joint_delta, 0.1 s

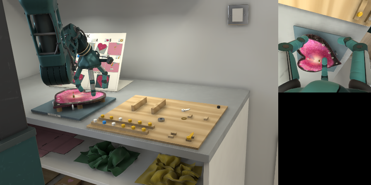R joints -37 10 103 -29 -85 -135, 431 196 951, 0 0 -100, -98 22 0, 88, tips 0 -59 153, 43 25 153, -43 25 153. Torso joints 807. Base. Camera -411 -641 1314, 77 55 -32, 56 -82 -7

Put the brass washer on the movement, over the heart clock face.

R534488520491486502481t500509499i490494490m510494490 B500500500
